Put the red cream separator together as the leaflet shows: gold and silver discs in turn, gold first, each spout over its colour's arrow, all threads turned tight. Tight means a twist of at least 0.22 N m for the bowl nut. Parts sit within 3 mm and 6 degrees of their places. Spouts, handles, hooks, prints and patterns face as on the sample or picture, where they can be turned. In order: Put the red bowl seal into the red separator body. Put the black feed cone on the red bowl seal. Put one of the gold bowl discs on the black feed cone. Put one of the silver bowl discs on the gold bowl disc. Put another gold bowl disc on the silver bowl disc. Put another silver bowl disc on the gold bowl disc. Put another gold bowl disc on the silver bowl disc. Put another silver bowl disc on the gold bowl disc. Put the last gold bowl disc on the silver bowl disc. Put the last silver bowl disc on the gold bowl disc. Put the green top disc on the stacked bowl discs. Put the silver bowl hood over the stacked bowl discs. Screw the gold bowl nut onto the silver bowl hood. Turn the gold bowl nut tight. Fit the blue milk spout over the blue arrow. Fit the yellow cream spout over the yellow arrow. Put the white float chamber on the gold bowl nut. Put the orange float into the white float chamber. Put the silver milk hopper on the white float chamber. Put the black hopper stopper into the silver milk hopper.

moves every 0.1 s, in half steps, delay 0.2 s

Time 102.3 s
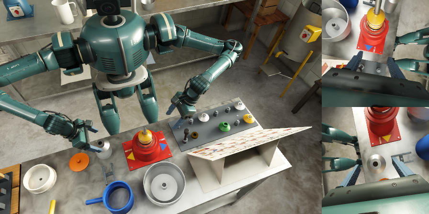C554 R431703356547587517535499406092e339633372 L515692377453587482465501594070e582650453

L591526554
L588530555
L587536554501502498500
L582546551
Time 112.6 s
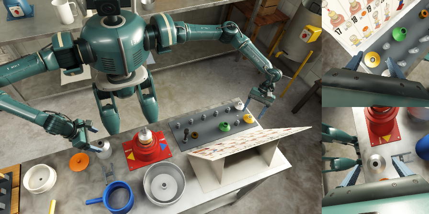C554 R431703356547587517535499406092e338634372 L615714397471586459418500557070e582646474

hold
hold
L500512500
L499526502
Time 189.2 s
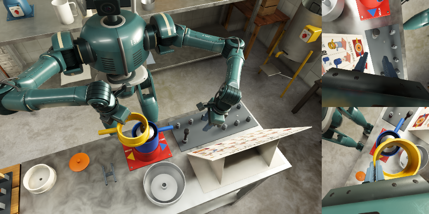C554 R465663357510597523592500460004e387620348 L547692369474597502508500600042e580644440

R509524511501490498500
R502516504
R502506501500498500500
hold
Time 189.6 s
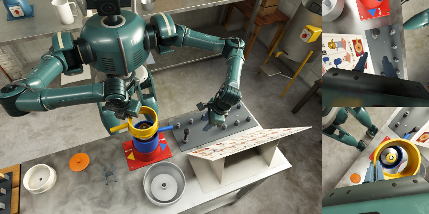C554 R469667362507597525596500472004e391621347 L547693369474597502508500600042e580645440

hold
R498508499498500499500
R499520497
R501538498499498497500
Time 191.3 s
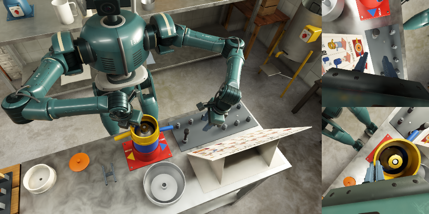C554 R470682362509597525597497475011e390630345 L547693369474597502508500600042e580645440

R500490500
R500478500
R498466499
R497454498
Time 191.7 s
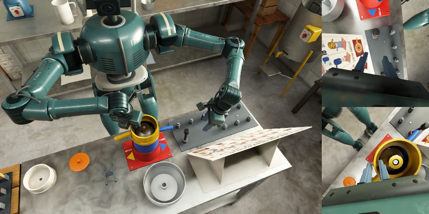C554 R470682362509597524597497475020e390629345 L547693369474597502508500600042e580645440

R485452487
R464460475e470476509
R441476462e444490511
R423496457e428506514
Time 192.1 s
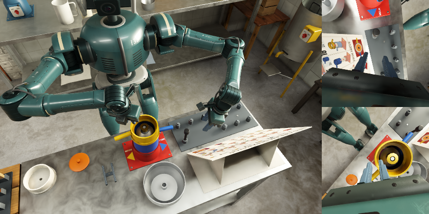C554 R467672360509597524597497475020e386624347 L547693369474597502508500600042e580644440

R412514455499500502503
R412526455
R411532457502502501500
R413536458
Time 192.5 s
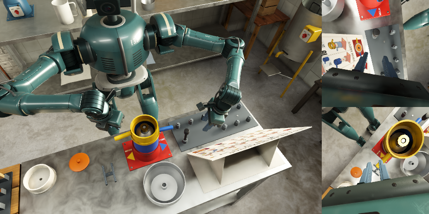C554 R452671352509597524597497475023e374626349 L547693369474597502508500600042e580644440

R413540458
R413540461
R413542461499500502503e449514533
R416540460
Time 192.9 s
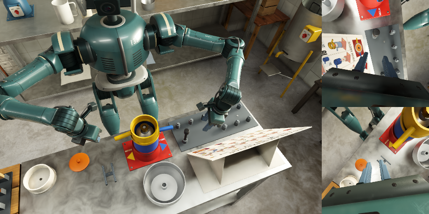C554 R430680341509597525596498474023e355633357 L547693369474597502508500600042e580644440

R416540460
R415542462501502503500
R418542461
R416546460
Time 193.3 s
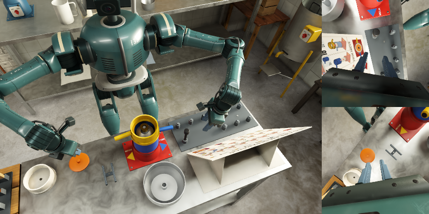C554 R414688334509597524596498474026e347636363 L547693369474597502508500600042e580645440

R419550462
R421554463
R429558466500500500503
R441564472e499510502
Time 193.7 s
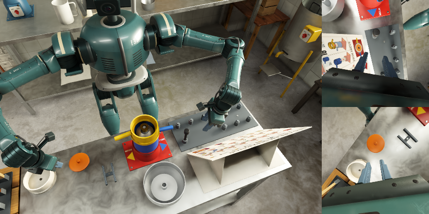C554 R393700324508597525596499473026e341640369 L547692369474597502508500600042e580645440

R457560481499502502500e502506497
R481544489
R493526496
hold
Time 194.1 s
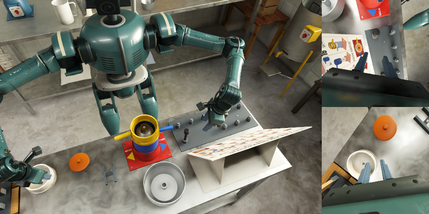C554 R381713319508597525596500472029e341642369 L547693369474597502508500600042e580644440

hold
hold
hold
R501512498
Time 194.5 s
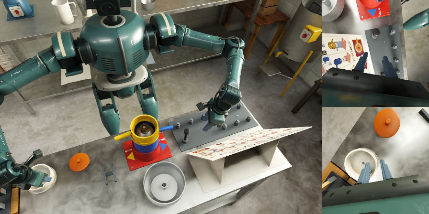C554 R381715319507597524596500472029e341643368 L547692369474597502508500600042e580644440

R500524500
R500538500502500501500
R500544500
R502536501
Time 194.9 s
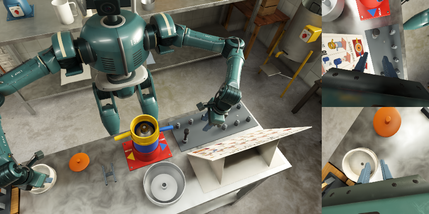C554 R381719319507597525596500472029e342643368 L547693369474597502508500600042e580644440

R500524500500500500471
R500514500
R500506500
hold
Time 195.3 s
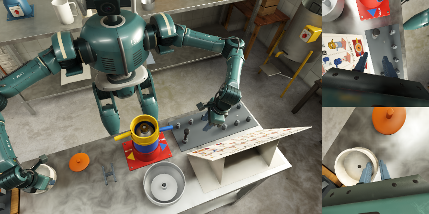C554 R381726319507596525596500472018e344646366 L547692369474597502508500600042e580644440

hold
R500484500
R502464501
R514436505
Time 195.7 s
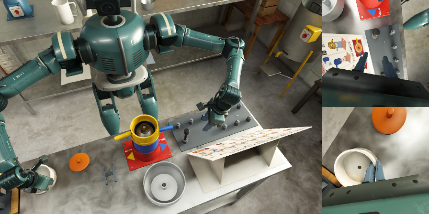C554 R381726319507596525596500472005e344646366 L547693369474597502508500600042e580644440

R526416508500502500500
R542408514500504500500
R555412518500506500500
R569418520502506501500
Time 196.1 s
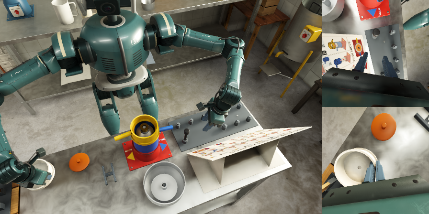C554 R385711320508597524596500471005e342643368 L547693369474597502508500600042e580644440

R578426521502506501500e521476480 Le500500500
R582432524500506500500e526474476
R584438526501506498500
R589442526501506498500
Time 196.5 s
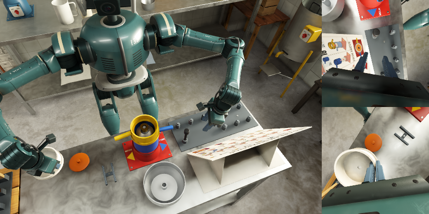C554 R403691325508597524594500466005e345637365 L547693369474597502508500600042e580644440

R591446526500506500500
R593448527500508500500
R595450528500508500500
R595452528500506500500e560472468
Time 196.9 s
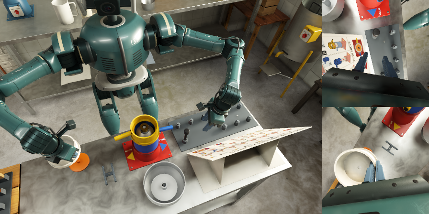C554 R421680330510597524592500462005e352634359 L547693369474597502508500600042e580644440

R596456529500506500500e566468470
R597458527500508500500e568470474
R599458528501508498500e577474475
R596462529501506498500e578474481
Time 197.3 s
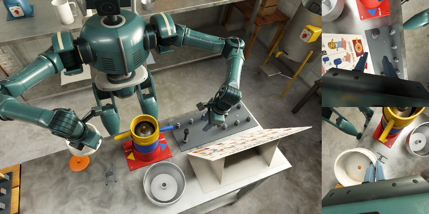C554 R442670336511597523590500457005e365628352 L547692369474597502508500600042e580644440

R599464528500506500500e585470485
R602468531500508500500
R601474530500508500500
R601484530500508500500
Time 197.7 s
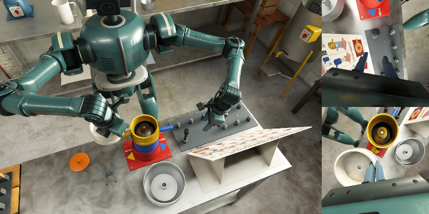C554 R465662343512597523588501452005e384621348 L547692369475597502508500600042e580644440

R601496530500508500500
R585518524498506499500
R564538519499506497500
R537542510
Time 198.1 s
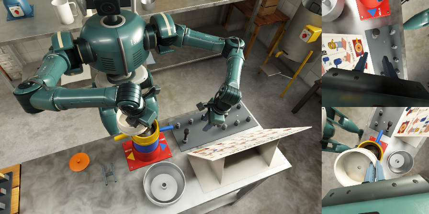C554 R489660350513597522584500446005e408618348 L547693369474597502508500600042e580644440

R515536503500502500500
R503518499
hold
R497500501
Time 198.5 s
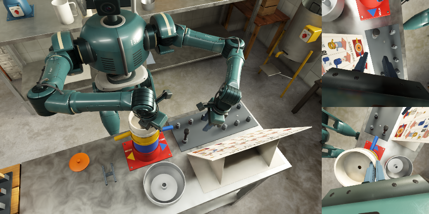C554 R494668351514597521583500444005e412622348 L547693369474597502508500600042e580644440

hold
hold
R500508500e502496501
R499516502
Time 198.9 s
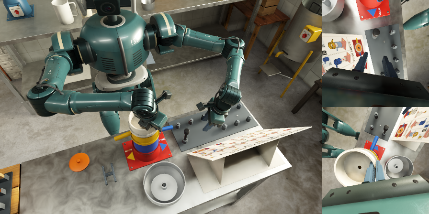C554 R494668351514597521583500444005e412622347 L547693369474597502508500600042e580644440

R501520503
R500518500
R500512500502500501500
hold
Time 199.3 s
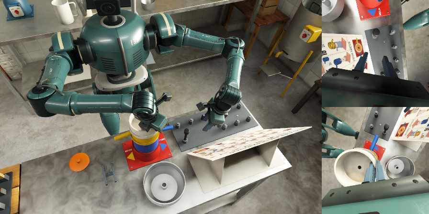C554 R494672352514597521583500444005e412623347 L547692369474597502508500600042e580645440

hold
R500502500500500500515
hold
hold
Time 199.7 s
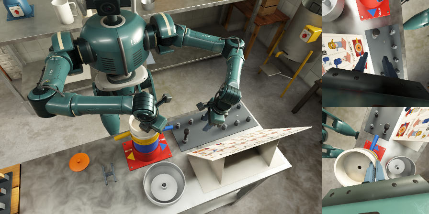C554 R494672351514597522583500444005e412623347 L547692369474597502508500600042e580645440

hold
R500496500
R500484500
R500470500
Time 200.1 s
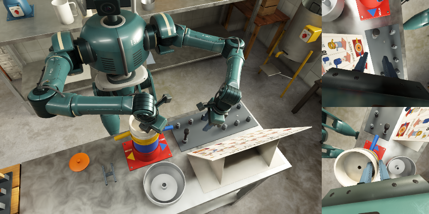C554 R494673351514596522583500445020e412623347 L547693369474597502508500600042e580645440

R497456498
R489448495
R466448489
R441456484500500500503
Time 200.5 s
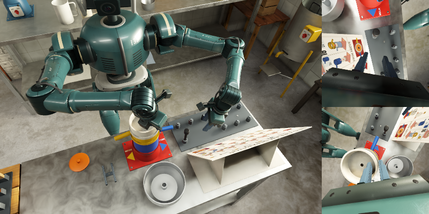C554 R493663351514597522583500444020e411619348 L547693369474597502508500600042e580645440

R415478483
R401502486
R395516487e398512501
R396526490500500500504e398516508
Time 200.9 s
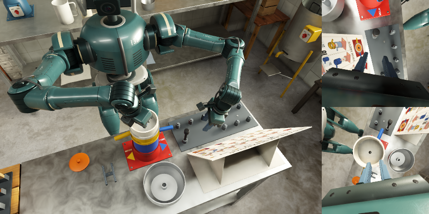C554 R479658348514597522583500444023e401618347 L547693369474597502508500600042e580645440

R396534493e401522515
R396538493
R400540490
R402544492501500503504
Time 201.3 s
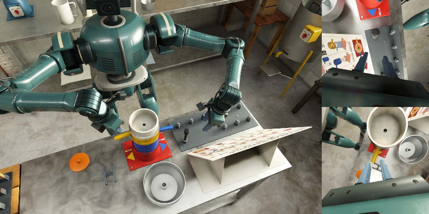C554 R456664346515596522583500444027e378621349 L547693369474597502508500600042e580645440

R405550494
R408552493
R411558493500500500500
R414566492500500500503e436524548
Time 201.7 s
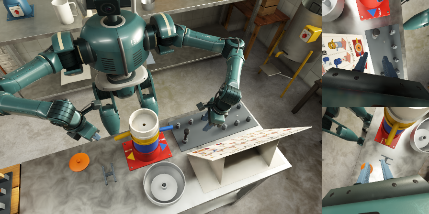C554 R431676344514597522583500444031e354631358 L547693369474597502508500600042e580645440

R420572494
R428576495
R438586495
R450592495
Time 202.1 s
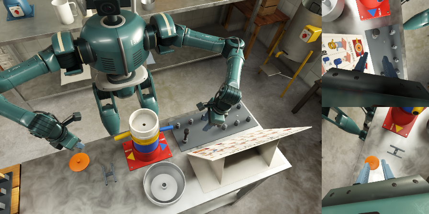C554 R413692343515596522583500444034e341637369 L547692369474597502508500600042e580645440

R463594497
R475590498
R488568497
R496542499
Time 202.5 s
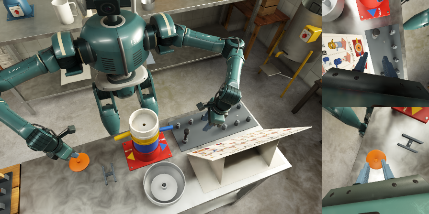C554 R405710343514596522583500445034e338641373 L547692369474597502508500600042e580645440

R500518500
R500504500
R500500500
hold
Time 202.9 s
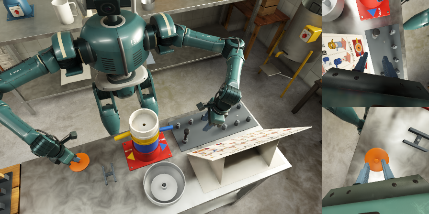C554 R404718343514597522583500444034e338643373 L547693369474597502508500600042e580645440

R500502500
R502510501
R502522501
R502534501
R502540501e510504490
R502534501
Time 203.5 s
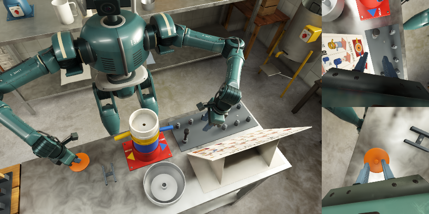C554 R404721343514597522583500444034e338644372 L547693369474597502508500600042e580645440

R501522498500500500466
R500514500
R500506500
hold
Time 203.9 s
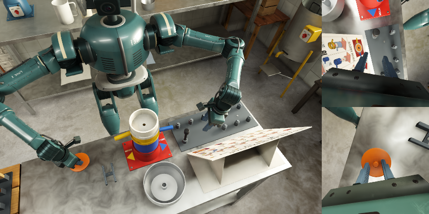C554 R405728343514596522583500445029e340645370 L547693369474597502508500600042e580644440

R500500500
hold
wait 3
R500486500
R500466500
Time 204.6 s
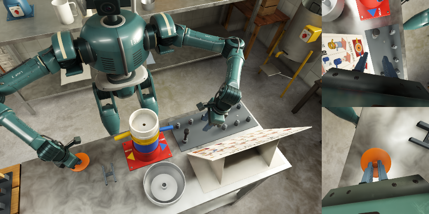C554 R405728343514596522583500444014e340646370 L547693369474597502508500600042e580644440

R503438499
R506416502
R508402503
R512396503
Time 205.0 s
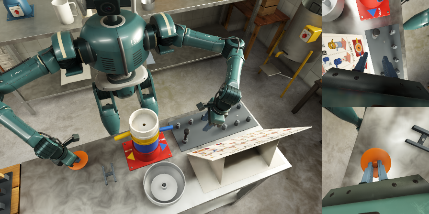C554 R405721343514597522583500444014e339644372 L547693369474597502508500600042e580644440

R520398506
R527398506
R534400506e517468482
R540404508
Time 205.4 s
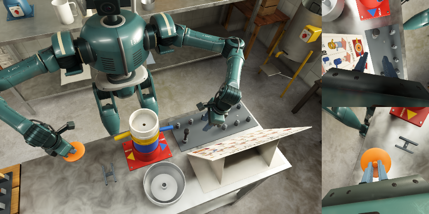C554 R408698343514597522583500444014e338639373 L547693369474597502508500600042e580644440

R551408510
R560414512
R568422514
R576428516
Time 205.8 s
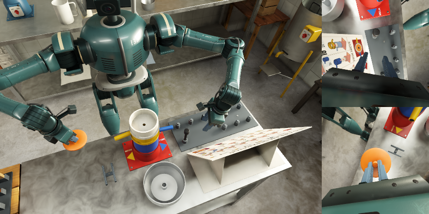C554 R417676345514597522583500444014e343632367 L547692369474597502508500600042e580645440

R584438518
R589450519e573460463
R594458518e578460466
R599468518e583466470
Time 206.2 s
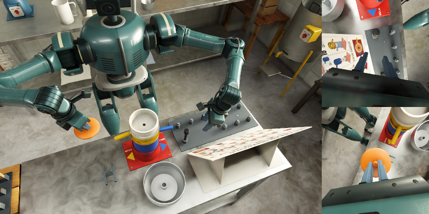C554 R436659349514597522583501444014e361622356 L547692369474597502508500600042e580645440

R602476521e590470474
R601484522e590476481
R602492521e592482485
R600502520e593486491
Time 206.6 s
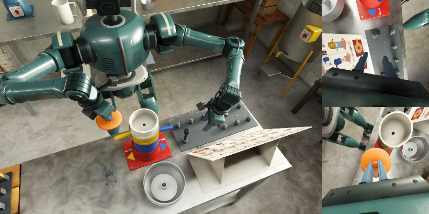C554 R455653353514597522583501444014e376617351 L547693369474597502508500600042e580644440

R590520517
R570534514
R540538508
R518534502
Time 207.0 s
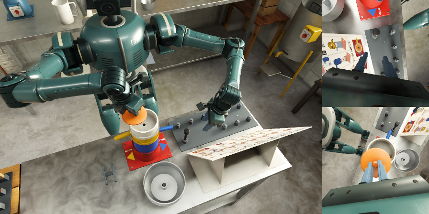C554 R479655358514597522583501444014e399614348 L547693369474597502508500600042e580645440

R503518499
hold
hold
hold
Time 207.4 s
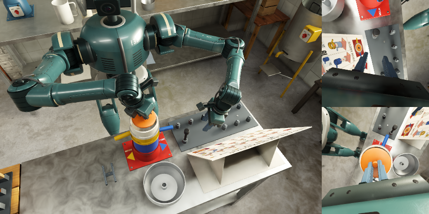C554 R483660358514597522583500444014e401617348 L547692369474597502508500600042e580645440

R500508500
R500516500
R500520500
R500522500
R500522500
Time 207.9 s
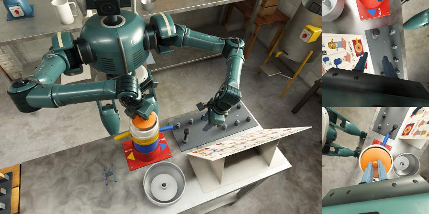C554 R483663358514597522583501444014e400618347 L547693369474597502508500600042e580645440

R498522499
R498524499
R500524500
R500522500
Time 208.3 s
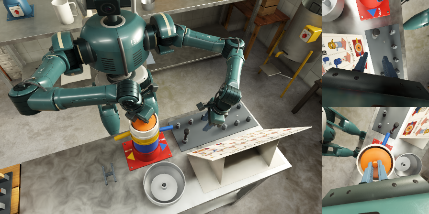C554 R482668358514597522583500444014e400621347 L547693369474597502508500600042e580645440

R500516500
R500508500
hold
hold
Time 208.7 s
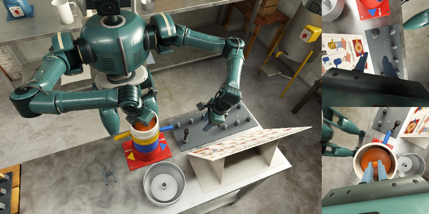C554 R482671358514596522583500444014e400622346 L547692369474597502508500600042e580645440

R500504500498500499516
hold
R500504500500500500500
hold
R500494500 L498496499500494500500
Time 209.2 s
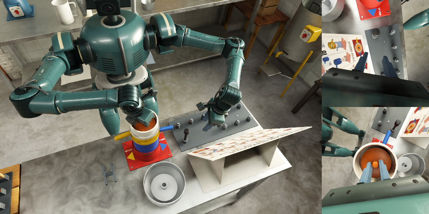C554 R482672358515597522583500444026e400622346 L547693369474597502508500600042e580645440

R500480500 L492492497500484500500
R502462497 L482490498500470500500
R502448487 L475496498498456499500e504490512
R506446463 L469502496498446499500
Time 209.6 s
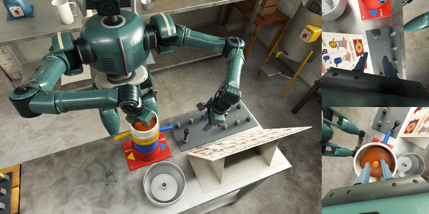C554 R482669358514597522583500444030e400620347 L546691369474597500499499600042e580644441

R509454433 L466506496500444500500
R512478419 L466508496500446500500
R513500417e530504501 L465510495500444500500
R512530426e527514499 L465510495500444500500
